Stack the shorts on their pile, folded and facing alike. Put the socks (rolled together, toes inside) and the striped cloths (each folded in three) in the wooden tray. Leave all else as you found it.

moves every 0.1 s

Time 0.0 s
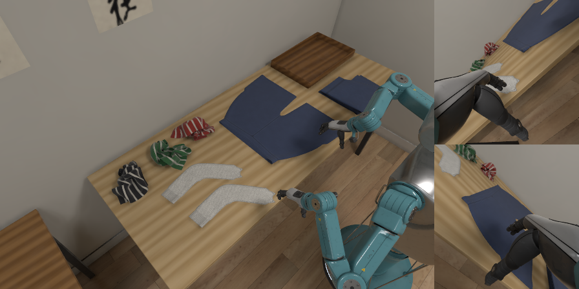C551 R627765480500600500433500574096t515488623i521606624m504606625e693717516 L573777401500600500567500426096t515512623i521394624m504394625e607768324

hold
B504500502
B514499508
B528497515
B540497522
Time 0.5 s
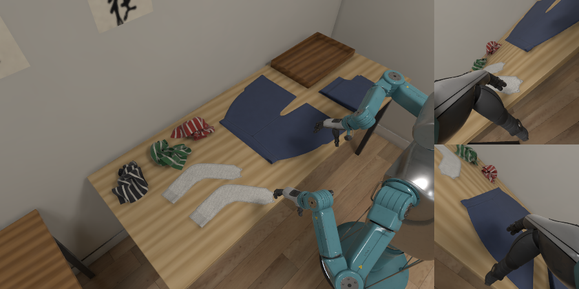C551 R620765484500600500430500572096t515488623i521606624m504606625e687716521 L568777403500600501570501428096t515512623i521394624m504394625e605768327

B550496527
B557496531
B560496533
B559496532
B555496530
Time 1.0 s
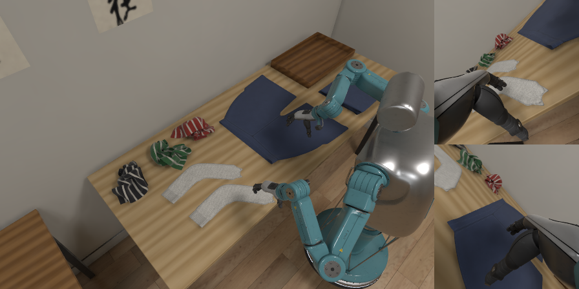C551 R589765497500600500422500563096t515488623i521606624m504606625e652717541 L547777411500600500578500437096t515512623i521394624m504394625e594768339

B548497526
B538497521
B526498515
B512499507
hold
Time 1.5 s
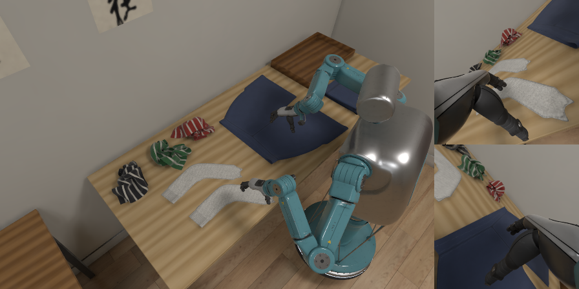C551 R573765502500600500419500558096t515488623i521606624m504606625e631717551 L537777413500600500581500442096t515512623i521394624m504394625e586768345

hold
hold
hold
hold
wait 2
R500501499499500500500
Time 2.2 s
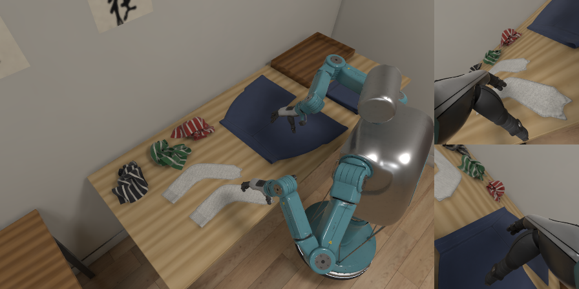C551 R574765501500600500419500559096t515488623i521606624m504606625e631717551 L537777413500600500581500441096t515512623i521394624m504394625e586768345

R501503496497499499500
R502506492494498498500e501502501
R503509489491498498500e502504502
R504511485488498497500e503506504
R506512481485497496500e504508505
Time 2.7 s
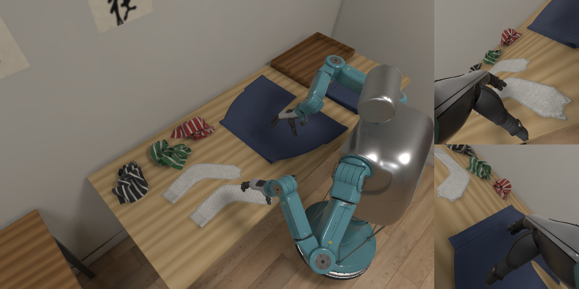C551 R575769496504599487417510556096t515488623i521606624m504606625e632719552 L537777413500600500581500441096t515512623i521394624m504394625e586768345

R507512477482497496500e505509505
R509511473479497496500e506511505
R510510469476498495500e507512507
R511507466473499494500e508513508
R511502465470500494500e510515508
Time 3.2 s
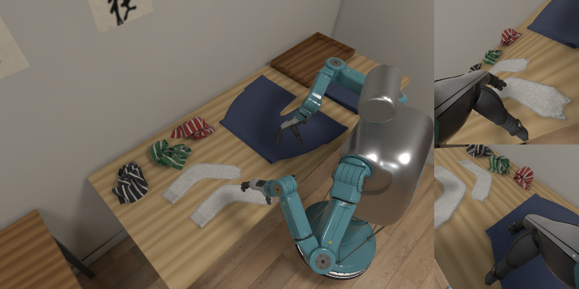C551 R581774480514586451418538543096t515488623i521606624m504606625e635724555 L537777413500600500581500441096t515512623i521394624m504394625e586768345

R511495464467501494500e511516508
R510489464464503493500e512517509
R507482467462506493500e513518509
R504475472461509493500e515518509
R500468479459511492500e516519508
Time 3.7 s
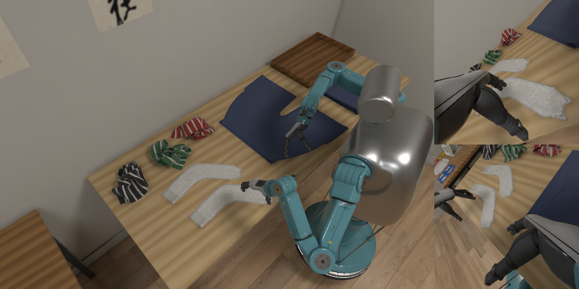C551 R586765461516537408427566514096t515488623i521606624m504606625e641733559 L537777413500600500581500441096t515512623i521394624m504394625e586768345

R494463488457513492500e517520508
R487461500457517492500e518520507
R481462512457520491500e519520507
R476464526456523491500e520520506
R472470540457526490500e521520505
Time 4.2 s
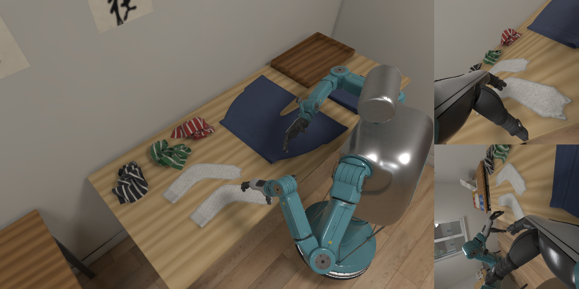C551 R577742462485461409437575479096t515488623i521606624m504606625e650742563 L537777413500600500581500441096t515512623i521394624m504394625e586768345

R470478555458529489500e522518504
R471487568458531488500e522518504
R473497582457534486500
R477505594454536485500
R484511605449538485500e520513501
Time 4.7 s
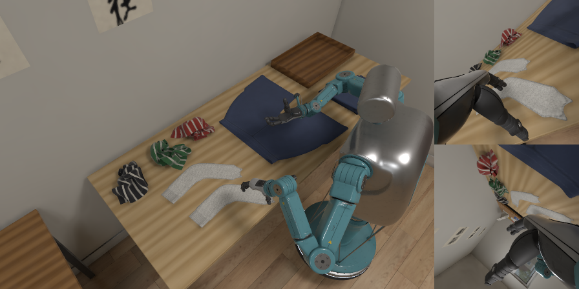C551 R560735503436426482436565459096t515488623i521606624m504606625e662751565 L537777413500600500581500441096t515512623i521394624m504394625e586768345

R493516615440539487500e518511500
R505517619432538492500e516509500
R516518609429536500500e513508500
R524517592432533507500e509506500
R528517574436530512500e508505500
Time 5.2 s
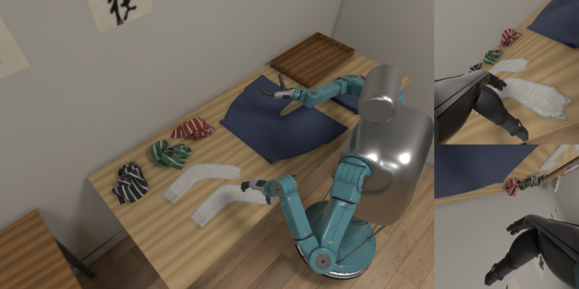C551 R563746564453482587412517456096t515488623i521606624m504606625e670756566 L537777413500600500581500441096t515512623i521394624m504394625e587768345

R530517559441529514500e507505499
R531517547446529516500e506504499
R532517535450528516500e506503499
R531516526454527516500e507503500
R529513519459526515500e506503500
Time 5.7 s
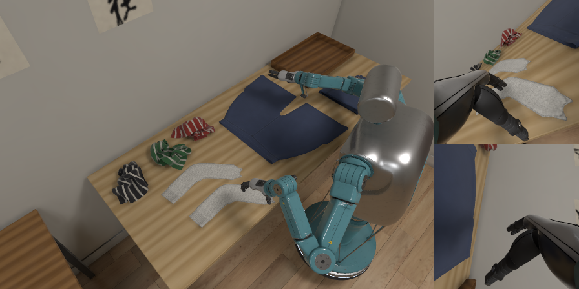C551 R581759587492564577405472513096t515488623i521606624m504606625e674758566 L537777413500600500581500441096t515512623i521394624m504394625e587768345

R527512513464524513500e506503500
R524509508468522512500e506502500
R522507505471521510500e505501500
R519505503475519509500e504501500
R516504501479516507500e504501499
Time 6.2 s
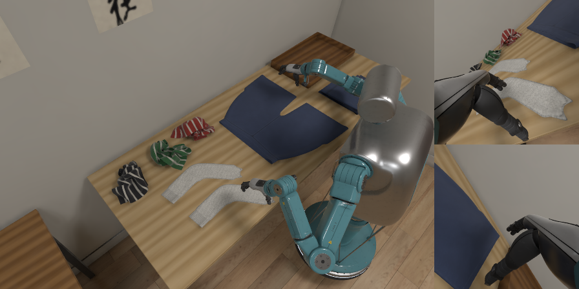C551 R594765590497595530426477563096t515488623i521606624m504606625e677759566 L537777413500600500581500441096t515512623i521394624m504394625e586768345

R514503500483513505500e504501499
R511501500487510504500e503501500
R508501500491507503500e502501500
R505500500494505502500e501500500
hold
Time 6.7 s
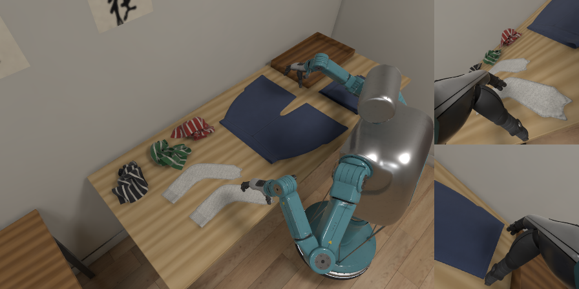C551 R599766589494599509439489579096t515488623i521606624m504606625e679759565 L537777413500600500581500441096t515512623i521394624m504394625e586768345

R501500500499501500500
hold
hold
hold
B502498505
B510493517
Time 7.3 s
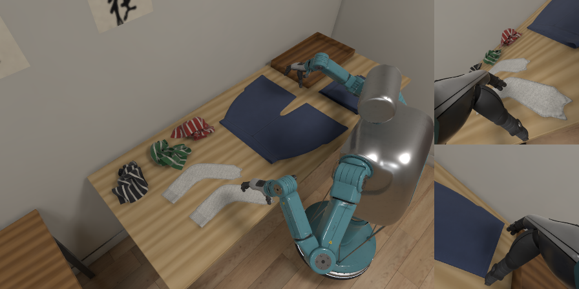C551 R598765589494599508440490579096t515488623i521606624m504606625e678759566 L537777413500600500581500442096t515512623i521394624m504394625e587768345

B519489530
B521488533
B515491522
hold
hold
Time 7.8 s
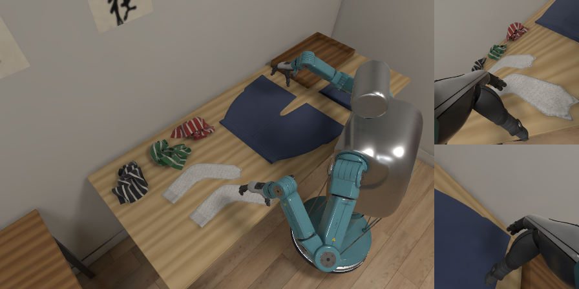C551 R582766591493599508433490574096t515488623i521606624m504606625e663759574 L535777410500600500586500449096t515512623i521394624m504394625e591768347

hold
hold
hold
hold
R498502506t500502501i500498501m500497500 L497500518501501501500t500498501i500502501m500502500
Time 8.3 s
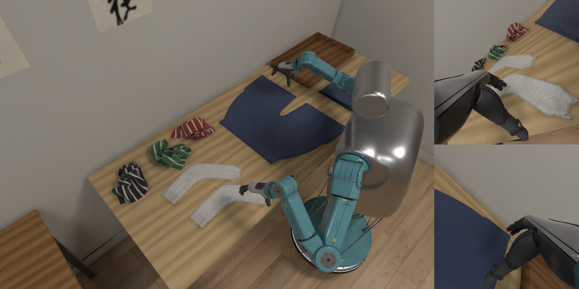C551 R582766590493599508433490574096t515488623i521606624m504606625e664759574 L536777411500600500586501449096t515512623i521394624m504394625e591768347

R496504512t500506501i500496501m500498500 L494500536501503501500t500494501i500504501
R495505515t500502501i500498501m500498500 L492499545501504501500t500498501i500502501
R495505514t500505501i500495501m500495500 L492499544501503502500t500496501i500505501m500505500e460483514
R496505514i500496500 L493499543502503502500m500505500e463493523
R496505514t500506500i500495500m500495500 L493499544502503502500t500495500i500505500m500505500e467506533
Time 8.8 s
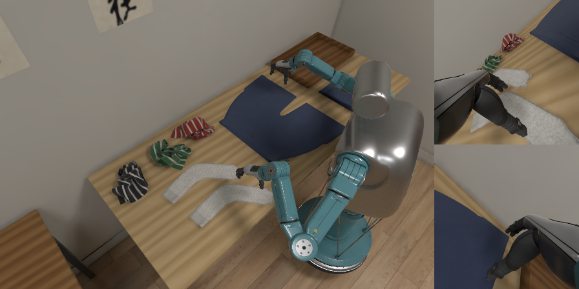C551 R580768598493599507433490574090t515495625i521598626m504600625e663759574 L531777433497600502583503444091t515506625i521401626m504400625e572760352

R495505514i500496500m500495500 L492499545502503501500t500496501i500502500m500501500
R495505514t500508501i500496501m500497500 L492499546502504501500t500490502i500505501m500503501
R496505514t500520501i500487501m500492500 L493500545502504502500t500499500i500501500m500502500
R496504514t500504500i500497500m500496500 L493500544502504502500t500499499i500503499m500505500
R496504514t500499499i500500499m500495500 L493499544502503502500i500501499
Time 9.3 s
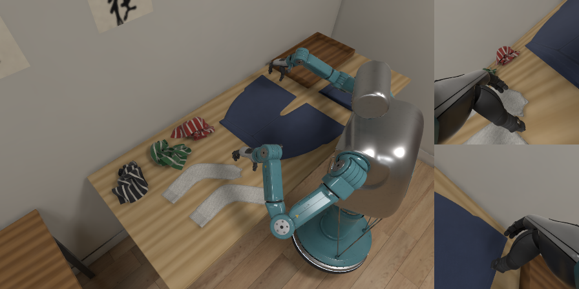C551 R577771605493599507433490574068t515508625i521589626m504592625e662758574 L527777457495600504579507439081t515501625i521406626m504404625e559767375

R495505514t500497499i500501499m500495500 L492499544502503502500t500499499i500503499m500505500
R495506514m500495500 L493499544502504502500t500497500i500505500m500505500
R495505514t500503500i500496500m500495500 L493499544502504502500t500496500i500505500m500505500
R496504514t500503500i500496500m500496500 L493499544502503502500t500495500i500505500m500505500
R496504514t500504500i500496500m500495500 L492500544502503502500i500505500m500505500
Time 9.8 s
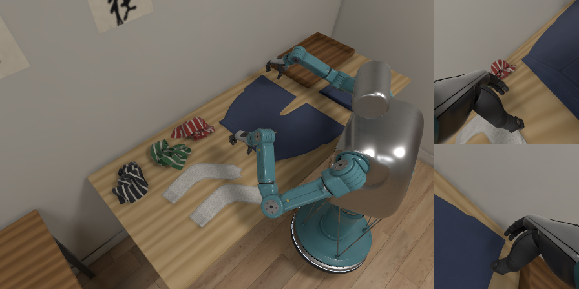C551 R575773613493599507433490574063t515508625i521587626m504585625e659757574 L522776480492599507575511434069t515496625i521413625m504412625e553769397

R495505514i500496500m500496500 L492500544502503502500t500496500i500504500m500505500
R495505514t500504500i500496500m500495500 L492499543502503502500t500496500i500505500m500505500
R495505514t500504500i500495500m500496500 L493499543502504502500t500496500i500504500m500505500
R496505514t500504500i500495500m500495500 L493499544502504502500t500496500i500505500m500505500
R496505514t500504500i500495500m500496500 L492500544502503502500t500496500m500504500
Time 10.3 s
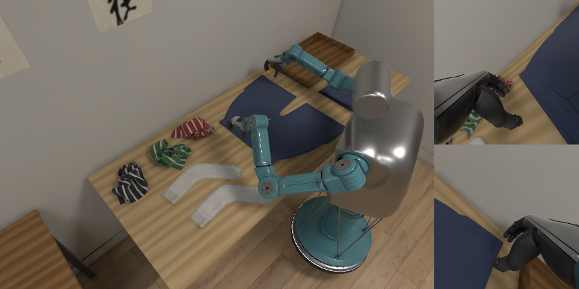C551 R572776620493599507433490574051t515513625i521580626m504578625e656756574 L518776504490599510570514430057t516491625i521420625m504419625e552766416

R496504515t500504500i500495500m500495500 L492500544502503501500t500496500i500505500m500505500
R495505514t500504500i500495500m500496500 L492500544502503501500t500496500
R495506514t500504500i500496500 L492501543502503502500t500496500
R493510515t500501500i500499500m500499500 L489509537503502502500t500496500
R491515515t500508499i500495499m500497499 L485517532503501503500i500502500m500502500
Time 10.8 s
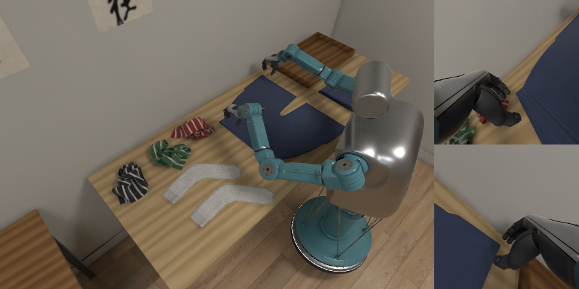C551 R569780628493599507433490574041t515518625i521574626m504574625e651754573 L513778525488598513566517427047t516485625i521424625m504423625e554760434

R489517515t500502500i500499500m500499500 L482522529504500503500t500492499i500506499m500504499
R490518516t500504500i500496500m500498500 L481522529504500502500t500499500i500501500m500501500
R490517516t500499500i500501500m500501500 L482522530503500502500t499500500i500498500m500499500e509484526
R490516514m500501500 L483521528503500502500e508478527
R494510509 L489514517503499502500t500501500e506484517
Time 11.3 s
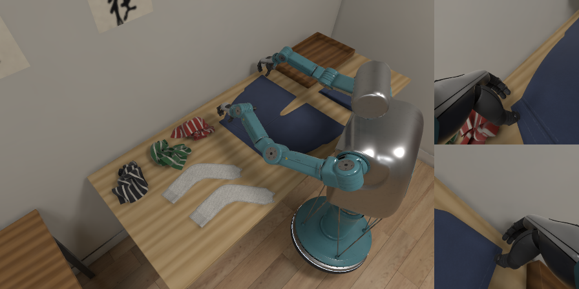C551 R564789636493600507433490574037t515521624i521573625m504573625e641750570 L504789540484597517565523427044t515483624i521424625m504424625e558752448

R498504503 L495505505502499501500e503494506
hold
hold
hold
hold
R500499500
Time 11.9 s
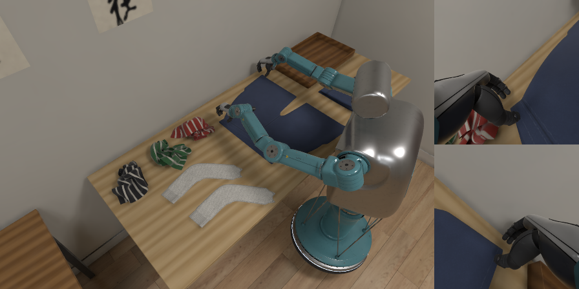C551 R563789636493599508433490574037t515521624i521573625m504573625e640749570 L503789541484597518565524428044t515483624i521424625m504424625e559751449

R500499500
hold
hold
hold
R500504500499500499500 L500504500498500499500
R500508500498500498500 L499507501497500497500
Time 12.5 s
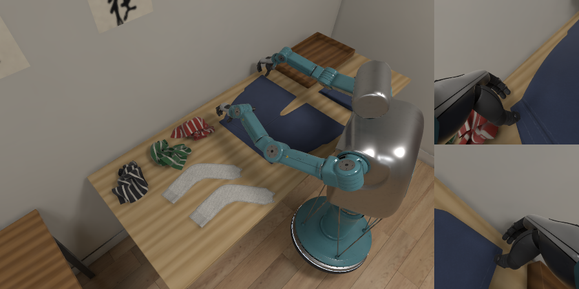C551 R564790636494600507433490574037t515521624i521573625m504573625e639748570 L503790541484597517565523428044t515483624i521424625m504424625e560750450

R499510501498500498500 L499508501497500496500
R499509501498500498500 L500507501497500497500e503486510
R499509501498500498500 L500508501496500497500e506483513
R500508501498500498500 L499506500496500497500e509483516
R500506500 L500504500e507489511
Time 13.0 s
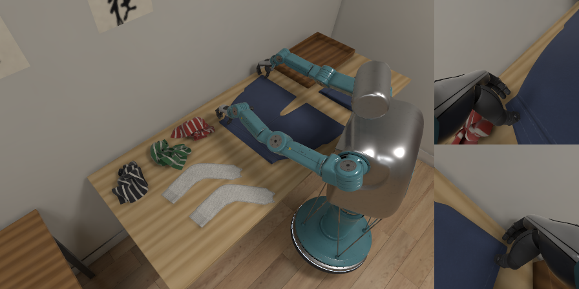C551 R563795636497600503433496574037t515521624i521573625m504573625e634744568 L503794541491599511566514427044t515483624i521424625m504424625e563743457

hold
hold
hold
hold
hold
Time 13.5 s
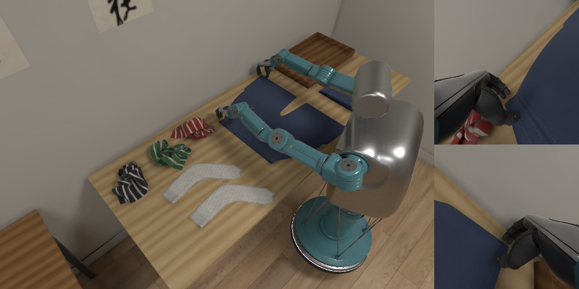C551 R563795636498600503433496574037t515521624i521573625m504573625e633743567 L503795541491599510566514427044t515483624i521424625m504424625e563742458

R500501500 L500502500
R500503500 L500503500
R500504500 L500503500
R500504500 L499504500
R500503500
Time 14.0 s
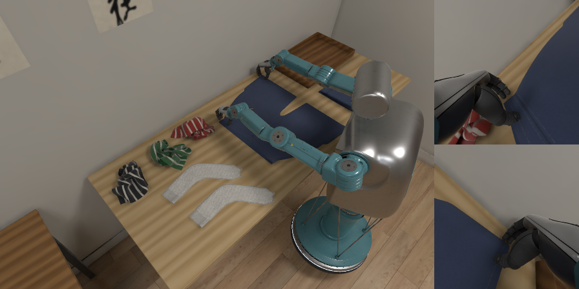C551 R563797636498600503433496574037t515521624i521573625m504573625e633743567 L503796541491599510566514426045t515483624i521424625m504424625e565740460

Le500501499
Lt500499500e497505495
Le499503497
Le500500499
Le500500499
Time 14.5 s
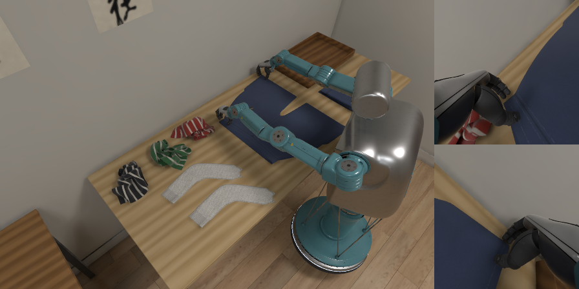C551 R563797636497600503433496574037t515521624i521573625m504573625e633744567 L503796541491599510566514426044t515483624i521424625m504424625e564741460

Le501501499
Le501501499
Le501501499
Le500500499
Le500500499
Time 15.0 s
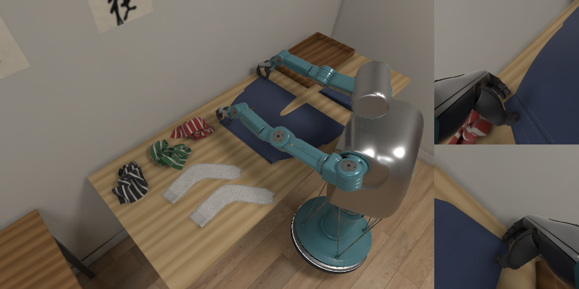C551 R563797636497600503433496574037t515521624i521573625m504573625e633744567 L503796541491599510566514426044t515483624i521424625m504424625e564741460

Le501501499
Le501501499
Le501501499
Le500500499
Le500500499
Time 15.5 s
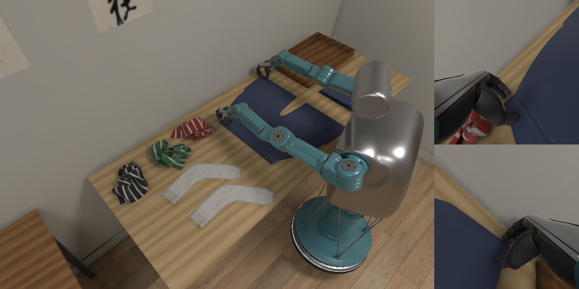C551 R563797636497600503433496574037t515521624i521573625m504573625e633744567 L503796541491599510566514426044t515483624i521424625m504424625e564741460

Le501501499
Le501501499
Le501501499
Le501501499
Lt499499501e500500499
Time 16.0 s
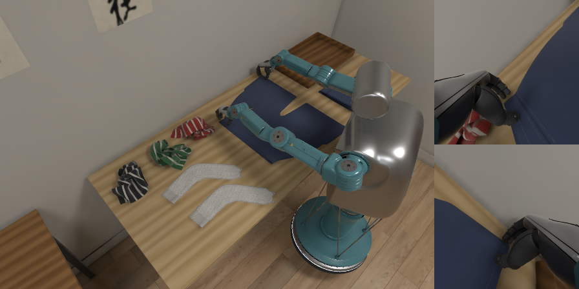C551 R563797636498600503433496574037t515521624i521573625m504573625e633744567 L503796541491599510566514427044t515483624i521424625m504424625e564741460

Le500500499
Le501501499
Le501501499
Le501501499
Lt500499499e501501499
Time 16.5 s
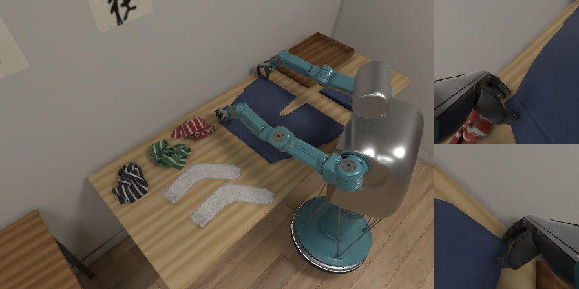C551 R564797636498600503433496574037t515521624i521573625m504573625e633744567 L503796541491599510566514427044t515483625i521424625m504424625e564740460

hold
R499501500
R498501500 Le501501499
Le500501498
Rt500499500
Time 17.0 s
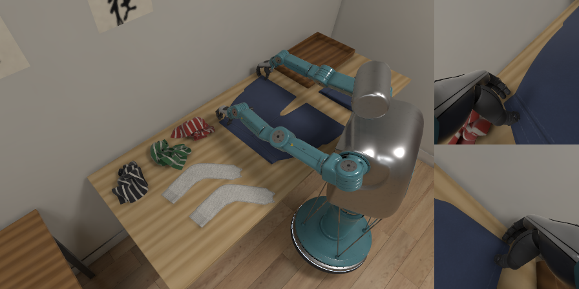C551 R563797636498600503433496574037t515521624i521573625m504573625e632743567 L503796541491599510566514427044t515482624i521424625m504424625e565741460

hold
hold
R500501500 L500502499
R500502500t500502500i500498500m500498500 L500503499t500498500i500502500m500502500
Rt500504500m500499500 Lt500496500
